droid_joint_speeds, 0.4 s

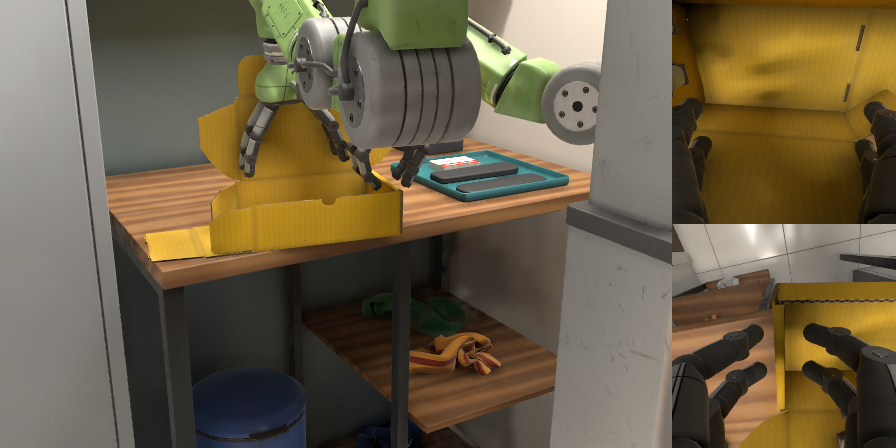R joints -26 -11 69 60 58 -148 3, 480 -20 883, 9 -1 -100, 15 99 0, 32, tips 19 -24 147, 18 24 146, -18 24 147, -18 -24 147. L joints -10 -1 80 31 54 -135 -38, 558 99 909, 6 -8 -99, 16 98 -7, 126, tips 19 74 147, 18 -74 146, -18 -74 146, -18 74 147. Torso joints 665. Base. Camera -495 560 1183, 85 -43 -32, -45 -89 -1

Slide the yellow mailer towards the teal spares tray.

[0.01, 0.00, -0.07, 0.04, -0.05, 0.06, -0.04, 0.75, 0.000, 0.000, 0.000, 0.000, 0.000, 0.000, 0.000, 0.000, 0.000, 0.000, 0.000, 0.000, 0.00, 0.00, 0.00, 0.00, 0.00, 0.00, 0.00, 0.00, 0.000, 0.000, 0.000, 0.000, 0.000, 0.000, 0.000, 0.000, 0.000, 0.000, 0.000, 0.000, 0.000, 0.000, 0.000, 0.000]
